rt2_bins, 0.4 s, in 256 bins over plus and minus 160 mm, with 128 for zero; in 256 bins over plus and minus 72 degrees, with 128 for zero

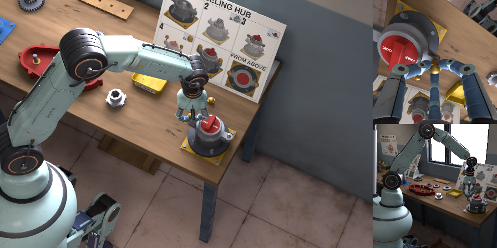R 387 -302 116, -1 0 -100, -6 100 0, 17, tips 0 -16 146, 15 8 146, -14 7 146. Base. Camera -426 -791 1834, 40 25 -88, 54 -84 1

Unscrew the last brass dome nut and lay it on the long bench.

0 128 127 130 128 128 79 209 128 120 130 136 133 131 119 133 131 128 128 128
